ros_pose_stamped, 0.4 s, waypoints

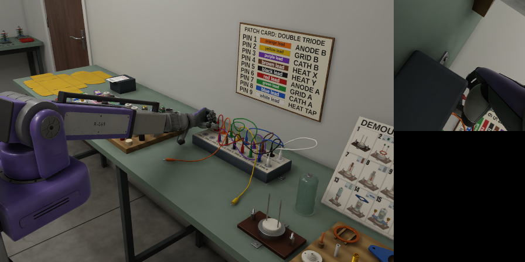R 858 -5 69, 56 -81 -17, 82 57 -1, 0, tips 18 38 104, 19 58 104, 7 33 71, -8 29 65, -17 31 57. Base. Camera -299 -803 708, 70 56 -43, 63 -78 1
pose: {position: {x: 0.8583, y: -0.0054, z: 0.0694}, orientation: {x: 0.354, y: 0.680, z: -0.300, w: 0.568}}
gripper: {position: 0.0000}
thumb: {thumb_x: 0.0178, thumb_y: 0.0377, thumb_z: 0.1038}
index: {index_x: 0.0189, index_y: 0.0577, index_z: 0.1035}
middle: {middle_x: 0.0069, middle_y: 0.0327, middle_z: 0.0712}
ring: {ring_x: -0.0080, ring_y: 0.0293, ring_z: 0.0647}
little: {little_x: -0.0173, little_y: 0.0313, little_z: 0.0573}
base: {forward: 0.0000, left: 0.0000, turn_left: 0.000}

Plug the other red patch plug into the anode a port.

pose: {position: {x: 0.8567, y: -0.0035, z: 0.0656}, orientation: {x: 0.357, y: 0.684, z: -0.297, w: 0.563}}
thumb: {thumb_x: 0.0226, thumb_y: 0.0670, thumb_z: 0.0798}
index: {index_x: 0.0253, index_y: 0.0335, index_z: 0.0812}
middle: {middle_x: 0.0069, middle_y: 0.0327, middle_z: 0.0706}
ring: {ring_x: -0.0080, ring_y: 0.0291, ring_z: 0.0634}
little: {little_x: -0.0163, little_y: 0.0313, little_z: 0.0583}
